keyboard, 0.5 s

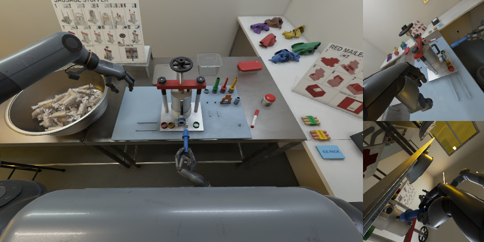R 20 553 186, 2 -14 99, -99 -14 0, 9, tips 17 33 123, 25 59 124, 6 58 124, -14 43 56. L -262 422 429, 0 100 0, -95 0 -32, 42, tips 17 -17 123, 26 -77 124, 6 -76 124, -13 -41 66. Base. Head 0 58. Camera 655, 0 85 52, 100 0 0

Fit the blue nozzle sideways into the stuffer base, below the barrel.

R> a16 f38 w29 i4 x9 L> x1
